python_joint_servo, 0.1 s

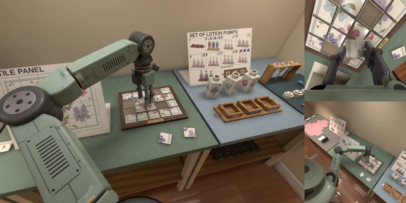R joints -40 101 80 98 76 99 -3, 719 -96 86, -2 0 -100, -85 -53 2, 47. Torso joints 597. Base. Camera 237 -19 512, 72 -17 -68, -23 -97 0
arm.servo_j([-0.691, 1.770, 1.392, 1.715, 1.328, 1.723, -0.045])
arm.gripper.move(0.047)
torso.move(0.597)
base.move(0.000, 0.000, 0.000)

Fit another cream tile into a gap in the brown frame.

arm.servo_j([-0.539, 1.748, 1.435, 1.527, 1.394, 1.711, 0.239])
arm.gripper.move(0.044)
